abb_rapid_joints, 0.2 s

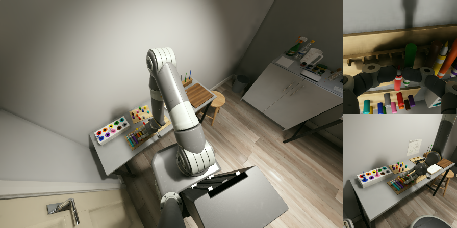R joints 1 55 12 135 -1 -35 -78, 453 143 784, 31 28 -91, -21 95 22, 7, tips 0 -17 157, 30 119 162, 0 13 159, -30 122 159. Torso joints 849. Base. Camera 3 130 1703, 48 -21 -85, -40 -92 0
MoveAbsJ [1.4,55.3,12.1,135.2,-1.4,-35.0,-77.6], vmax, fine, tool0;
g_MoveTo 7.2;
Set_thumb [0.0,-17.2,157.2];
Set_index [30.3,118.9,162.0];
Set_middle [0.0,13.3,158.9];
Set_ring [-30.3,121.8,159.2];
Set_torso [848.7];
Set_base [0.0,0.0,0.0];

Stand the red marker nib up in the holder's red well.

MoveAbsJ [1.4,55.3,12.1,135.1,-1.3,-34.9,-77.6], vmax, fine, tool0;
g_MoveTo 2.6;
Set_thumb [0.0,-13.2,158.2];
Set_index [30.3,125.1,156.2];
Set_middle [0.0,9.3,160.0];
Set_ring [-30.3,125.1,156.7];
Set_base [-0.1,0.0,0.0];
